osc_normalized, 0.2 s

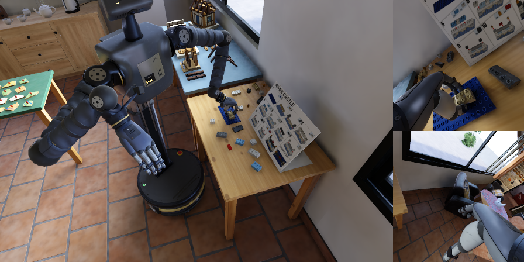R 469 -318 499, 0 0 -100, 100 0 0, 96, tips 15 -12 123, 21 106 124, 4 106 125, -13 107 122, -28 104 102. L 273 410 33, 2 1 -100, -54 -84 -2, 27, tips 15 -23 124, 24 -65 126, 7 -66 125, -10 -42 56, -22 -41 51. Base. Camera 911 -512 1075, -50 47 -73, 74 66 -8

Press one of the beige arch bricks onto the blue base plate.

[0.000, 0.000, 0.000, 0.000, 0.000, 0.000, -1.00, 0.000, 0.000, 0.000, 0.000, 0.000, 0.000, 0.000, 0.000, 0.000, 0.000, 0.000, 0.000, 0.000, 0.000, 0.000, -0.002, 0.000, -0.009, 0.000, 0.000, 0.000, 0.75, 0.009, -0.011, 0.002, 0.000, 0.000, 0.000, 0.000, 0.000, 0.000, 0.000, 0.000, 0.000, 0.000, 0.000, 0.000, 0.000, 0.000, 0.000]
